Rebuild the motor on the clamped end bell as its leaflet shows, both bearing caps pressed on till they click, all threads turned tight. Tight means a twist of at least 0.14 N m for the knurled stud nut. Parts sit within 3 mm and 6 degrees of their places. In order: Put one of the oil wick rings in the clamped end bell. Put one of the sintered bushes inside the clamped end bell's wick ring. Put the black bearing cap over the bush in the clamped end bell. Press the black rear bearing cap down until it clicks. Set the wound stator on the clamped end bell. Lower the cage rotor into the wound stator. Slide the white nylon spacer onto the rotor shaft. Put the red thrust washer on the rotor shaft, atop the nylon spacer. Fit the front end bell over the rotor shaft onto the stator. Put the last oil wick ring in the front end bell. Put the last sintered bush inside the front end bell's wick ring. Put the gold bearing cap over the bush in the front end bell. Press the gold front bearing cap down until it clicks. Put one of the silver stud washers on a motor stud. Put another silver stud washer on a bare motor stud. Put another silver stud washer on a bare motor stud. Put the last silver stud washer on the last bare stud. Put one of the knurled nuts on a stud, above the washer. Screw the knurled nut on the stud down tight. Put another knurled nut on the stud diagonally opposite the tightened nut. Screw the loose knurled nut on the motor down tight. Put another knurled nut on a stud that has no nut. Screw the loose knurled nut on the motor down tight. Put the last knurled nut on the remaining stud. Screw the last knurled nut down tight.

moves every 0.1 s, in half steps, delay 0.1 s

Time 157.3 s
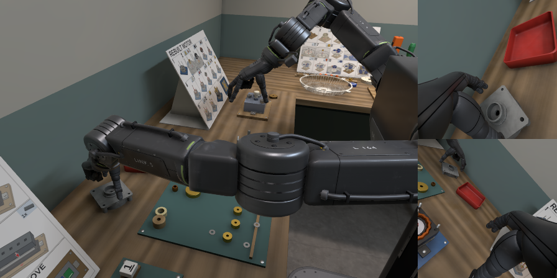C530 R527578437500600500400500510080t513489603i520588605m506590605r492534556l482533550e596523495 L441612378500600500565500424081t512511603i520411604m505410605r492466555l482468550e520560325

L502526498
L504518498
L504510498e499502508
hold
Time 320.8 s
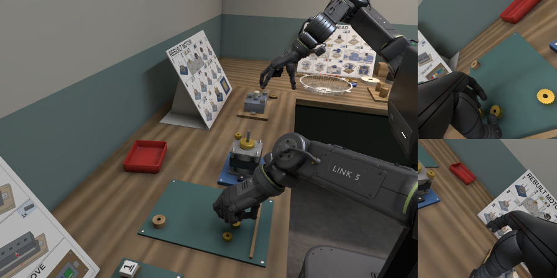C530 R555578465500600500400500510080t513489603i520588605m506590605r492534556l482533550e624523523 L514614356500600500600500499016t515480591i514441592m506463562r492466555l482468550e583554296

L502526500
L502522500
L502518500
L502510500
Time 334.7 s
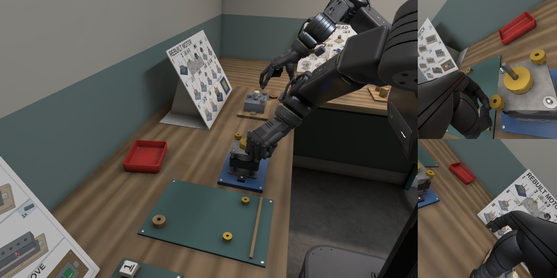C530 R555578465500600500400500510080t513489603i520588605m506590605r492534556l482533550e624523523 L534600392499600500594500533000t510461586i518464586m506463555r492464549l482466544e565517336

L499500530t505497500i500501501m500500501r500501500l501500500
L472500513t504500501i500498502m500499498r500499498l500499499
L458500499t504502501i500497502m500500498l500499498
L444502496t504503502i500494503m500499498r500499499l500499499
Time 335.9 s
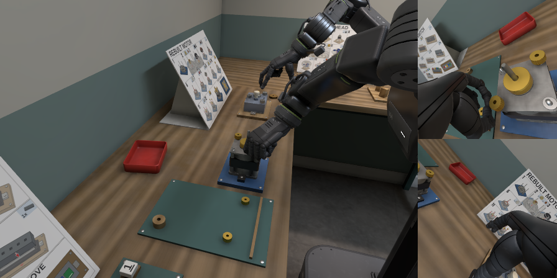C530 R554578466500600500400500510080t513489603i520588605m506590605r492534556l482533550e624523523 L532600392500600500595500533000t513466589i518458590m506463558r492466551l482467546e565517335

L499500530t503493497i503507496r500500498
L472500513t503499499i502502499m500500498r500500498l500499498
L460500500t502501500i501499500m500500498r500499498
L450500497m500499499
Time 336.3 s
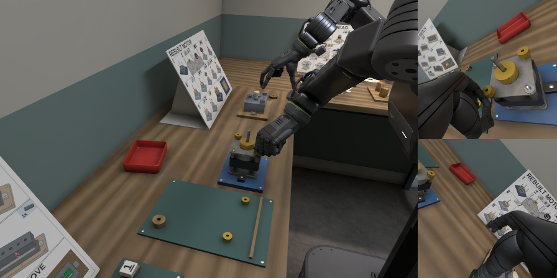C530 R555578465500600500400500510080t513489603i520588605m506590605r492534556l482533550e624523523 L536600395500600500594500534000t512466589i516459590m506463555r492465549l482465544e564517339

L444498500m500500501r500500501l500501501
L441498504t501500500m500500502l501501502
L468498495t502496498i501508496m500500503r500501503
L512498479t506488494i502510493m500500501e510496481
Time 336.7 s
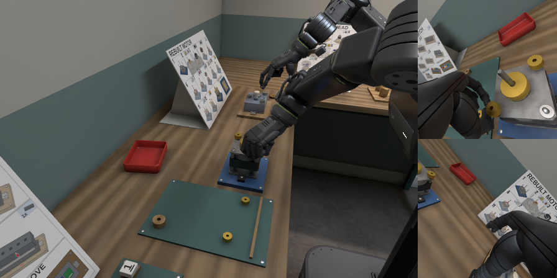C530 R554578465500600500400500510080t513489603i520588605m506590605r492534556l482533550e624523523 L527600394500600500594500533000t509468589i517457591m506463555r492465549l482466544e563519337

L556498480t509481489i504514489m500500499r499500500e516486484
L585498497m500500498r499499498l500499499
L576498518t507485491i503511491m500500498l500500498
L539498532t505496499i501502499l500500499
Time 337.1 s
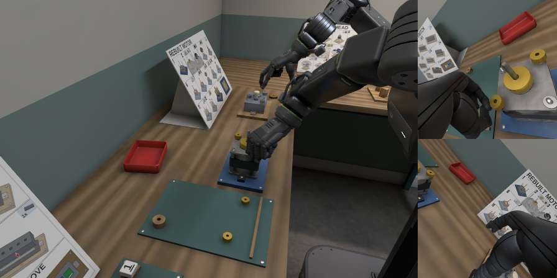C530 R555578466500600500400500510080t513489603i520588605m506590605r492534556l482533550e624523523 L532600392500600501594500533000t510462586i518464587m506463555r491465550l482466545e565518335

L499500528t505497500i500501501m500500501
L472500513t505499500i500499501m500499500
L458500499t504500500i500497501m500500498r500499498l500499498
L444502498t504502501i500495502
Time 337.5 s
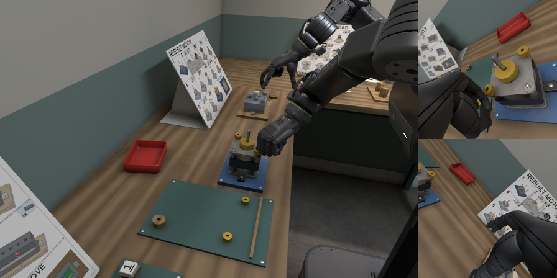C530 R555578465500600500400500510080t513489603i520588605m506590605r492534556l482533550e624523523 L537600395500600500594500534000t510463588i517465588m506463555r491465549l482466544e564517339

L437504501t504504502i501493503m500500499r500500499l500499500
L439500503m500500503r500501503l501501503e496508502
L462498502t504503502m500500505r500502504l501502504
L510500483t503501501
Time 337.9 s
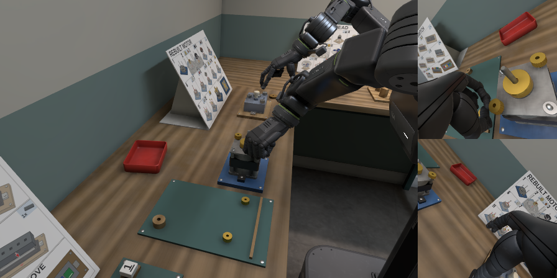C530 R555578465500600500400500510080t513489603i520588605m506590605r492534556l482533550e624523523 L526600393500600501594500533000t510467589i518459590m506463554r491465549l482465544e563519337

L556498480t506491496i500506496
L585498495t507484491i502513491m500500499l500499500
L581498511t505483489i504515488m500500498r500499498l500499499e504482521
L555500512t504488493i504511492m500500497l500499498
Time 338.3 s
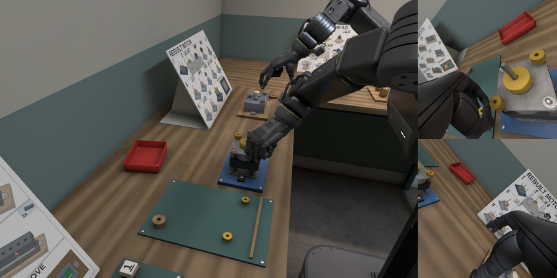C530 R555578465500600500400500510080t513489603i520588605m506590605r492534556l482533550e624523523 L534600392499600501594500533000t512466589i516459590m506463557r491466551l482466546e565517335

L527500507t503493496i503506496
Lt502498499i502501499m500500498r500499498l500499498
Lt502500500i502499500m500500498r500499498
Lm500500499r500500499
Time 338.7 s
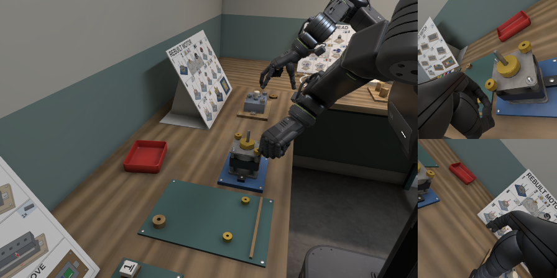C530 R555578466500600500400500510080t513489603i520588605m506590605r492534556l482533550e624523523 L539600394500600500594500533000t512466589i516459590m506463554r491465549l482466544e565516337

L502498502t501500500m500500501r500500501l501501501
L493498513m500500503r500501502l501501502
L482500522t501497498i500503498r500501502
L468500517t502490494i501509494
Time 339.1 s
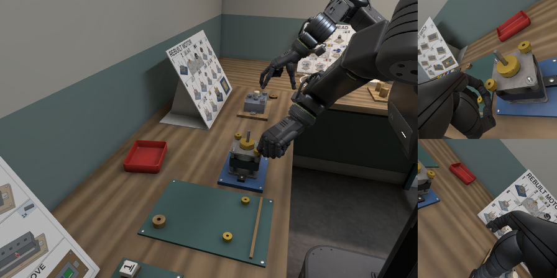C530 R555578465500600500400500510080t513489603i520588605m506590605r492534556l482533550e624523523 L538600394500600500594500533000t513467589i518459590m506463555r492465549l482466545e564516338

L455500509t502493496i500504497m500500498r500499498l500500498
L443500504t501498500i500498501r500499498
L444500496t502499500i501498500l500499499
L442498498t502500500m499500500r500500501l500500501
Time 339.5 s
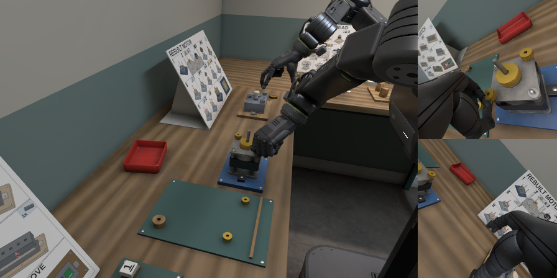C530 R555578465500600500400500510080t513489603i520588605m506590605r492534556l482533550e623523523 L532600394500600500594500534000t512467589i517460590m506463554r492464548l482466543e563518337

L445498502m499500502
L487500491t502496498i501504498m500500503r500501502l500501502e505500490
L533498477t506486493i502509494m500500502e516488480
L572498488t508479488i503514489m501500500r499500500l501500500e515484492
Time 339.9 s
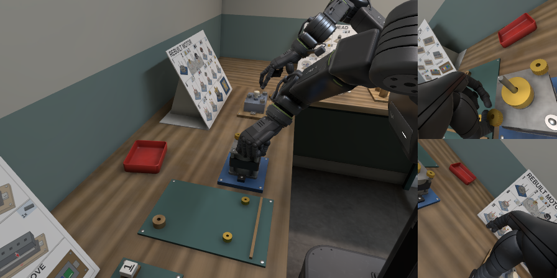C530 R554578465500600500400500510080t513489603i520588605m506590605r492534556l482533550e624523523 L526600393500600500595500533000t509470590i518458590m505463556r492465549l482466545e563519336

L586498507t506483490i502512491m500500498r500499498l500499499e510474521
L560498526i504513489l501499498e502476542
L518498534t506495498i501503498m500499498l500499499
L484500522t505499500i500500501m500499500r500500501
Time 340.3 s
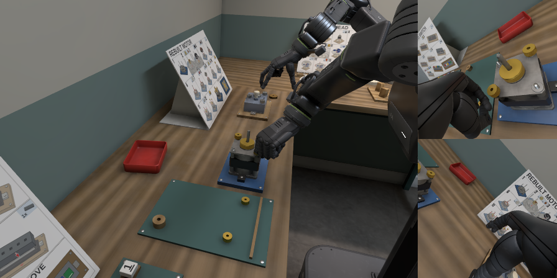C530 R555578465500600500400500510080t513489603i520588605m506590605r492534556l482533550e624523523 L536600393499600500594501533000t510461586i518464587m506463555r492464549l482466544e565516337

L465500504t504501501i501498502m500499498r500499498l500499499
L450500497t504501501i501497502m500500498l500499498
L438502495t504501502i501493503m500500498
L427502504t504502502i502489505m500501500l500501500
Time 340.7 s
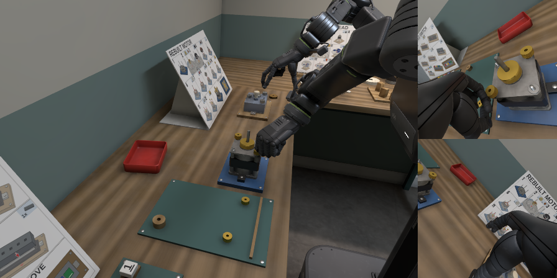C530 R556577464500600500400500509080t513489603i520588605m506590605r492534556l482533550e623523523 L535600393499600500594501534000t509465587i516468586m506462553r492464547l482464543e565516339

L433508507m500501502r500501502l501501502
L475508491t505502502m500501504r500502504l501502503
L529508475t505500500i502491507m500500505r500502504l501501504e512492481
L574502486t506495498i501501500r500501503e518474500
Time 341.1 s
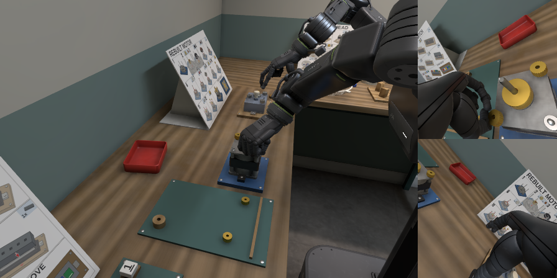C530 R554578466500600500400500510080t513489603i520588605m506590605r492534556l482533550e624523523 L525600394500600500594500533000t508468589i518460589m506463554r492465548l482465544e564518337

L590498508t503494498i500504498e513468526
L562496527t502494498i499505498
L518498534i499508496
L485500529t503494497i498505497
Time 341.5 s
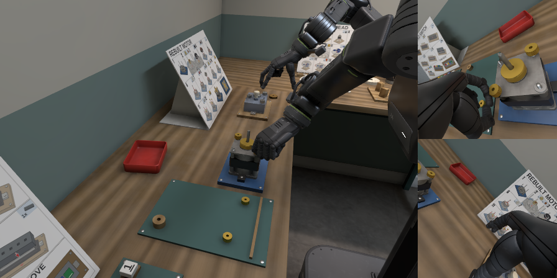C530 R555578465500600500400500510080t513489603i520588605m506590605r492534556l482533550e624523523 L537600393499600500594501534000t512465589i520459590m506463558r492466551l482466547e566514339

L466502518i499505497m500500499r500500499l500500499
L454502499t504498500i501500499m500500497r500500498l500500498e489520489
L443502492t504499500i501497500m500500498r500499498e488524483
L432506493m499500500r499500500l501500500e487524489
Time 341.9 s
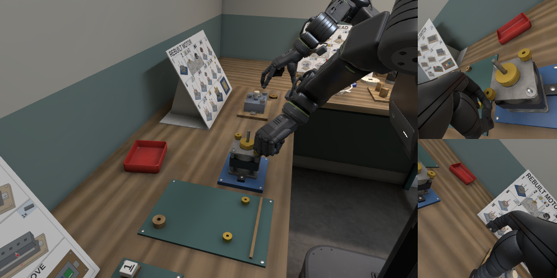C530 R556578465500600500400500510080t513489603i520588605m506590605r492534556l482533550e624523523 L534599395499600500594501533000t510467589i517463590m506463557r492466551l482466546e565514340

L436514493t504499501m500500501r500500501l500500501
L468510482t504502501i500485507m500500502
L519510472500498498500t504508502i499480508m500501504r500500503l500500502
L541504476498486500500t503513502i498480504m500500505r500500503l500500503
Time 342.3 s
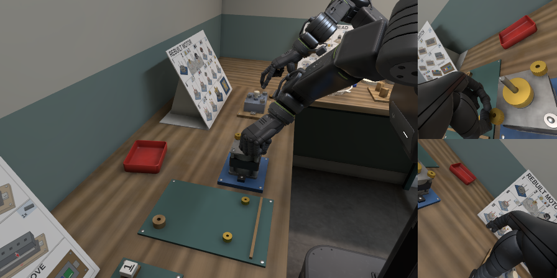C530 R555578465500600500400500510080t513489603i520588605m506590605r492534556l482533550e624523523 L526599393500600500594500533000t509467589i517462588m505463557r492465551l482466546e564517337

L540494486498472500500t502512501i498484501m500500505e502488514
L528494497500460500500i498491500r500500502e501476544
L520496504500456500500l500500501e503468563
L517496512500456500500i499500500e506462573
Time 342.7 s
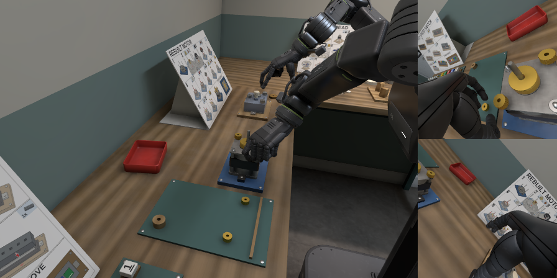C530 R555578465500600500400500510080t513489603i520588605m506590605r492534556l482533550e624523523 L531600391500600500590500544015t513480590i515441592m505463562r492465554l482466549e565516338

L514494518498456500500t501499500r500500501e508464579
L506492521500460500500l500501501e510468579
L494494521500466500500r500501501e508478573
L488498519500478500500e504488555
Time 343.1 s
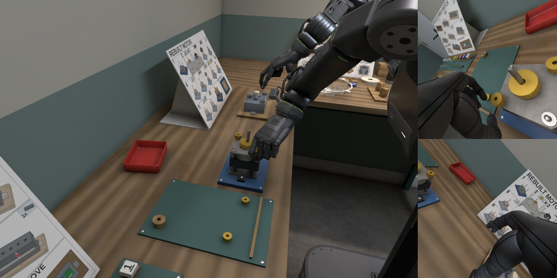C530 R555578465500600500400500510080t513489603i520588605m506590605r492534556l482533550e624523523 L533599393500600500576500565016t514480590i514441592m505463563r492466555l482466549e566510350

L486498517500488500500l501500500
L489500511
L491498505
hold
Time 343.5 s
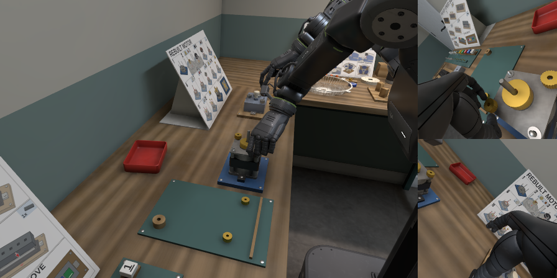C530 R555578466500600500400500510080t513489603i520588605m506590605r492534556l482533550e624523523 L531599396500600500569500572015t514480590i514441592m505463563r492466555l482467550e567508357

L500500500
L502500500
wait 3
Lt500495500i500505500
hold
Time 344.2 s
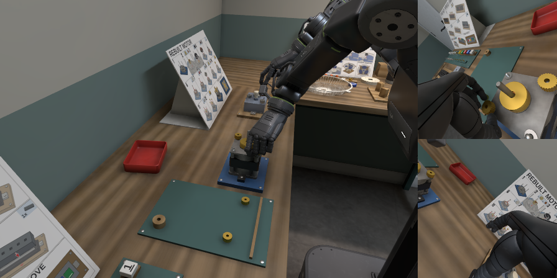C530 R555578465500600500400500510080t513489603i520588605m506590605r492534556l482533550e624523523 L530599397500600500569500572015t514480590i514441592m505463563r492466555l482467550e566509358

Li500505500
Lt500499500i500505500
Lt500503500i501505500
Lt500502500i500501500
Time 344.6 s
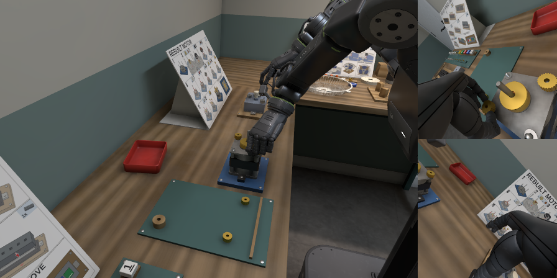C530 R555578466500600500400500510080t513489603i520588605m506590605r492534556l482533550e624523523 L530599397500600500569500572009t514476591i515446592m505463563r492466555l482467550e566509358

Lt501494497i501506496m500500498r500500499l500500499
Lt502486494i503513492m500500497r500500497l500500498
Lt502482491i504517489
Lm500500497l501500498
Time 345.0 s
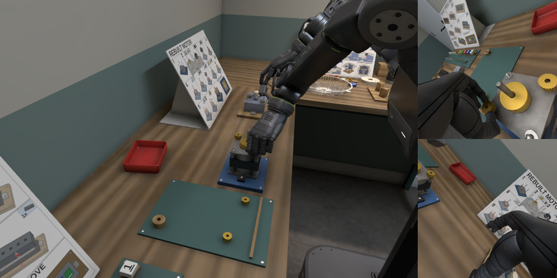C530 R555578465500600500400500510080t513489603i520588605m506590605r492534556l482533550e624523523 L530599397500600500569500572007t514475590i516448591m506463561r492466554l482467549e566509357

Lt502482491i501518489m500500497r500500498l501500498
Lr500500498
Lm500500497r500500498l500500498
Lr500500498l500500498
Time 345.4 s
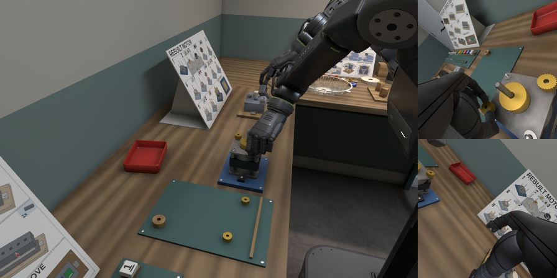C530 R555578466500600500400500510080t513489603i520588605m506590605r492534556l482533550e624523523 L530599397500600500569500572007t513475590i515448592m506463558r492467552l483467547e566509358

hold
Lm500500498r500500498l500500498
L502500498500502500500
L502500498500514500500
L502498496500526500500m500499498r500499499l500499499
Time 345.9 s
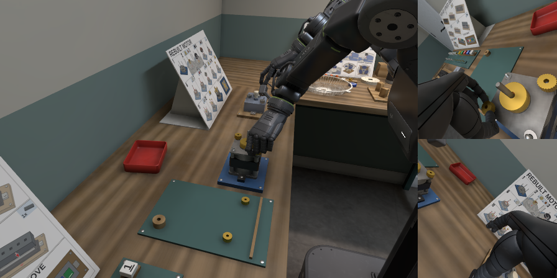C530 R555578466500600500400500510080t513489603i520588605m506590605r492534556l482533550e624523523 L530599397500600500570500572007t514475590i515448592m506463554r492467549l482467544e566509357

L502498496500536500500
L502498498500540500500
L500500498500542500500
L500500500500542500500r499499499l500499500
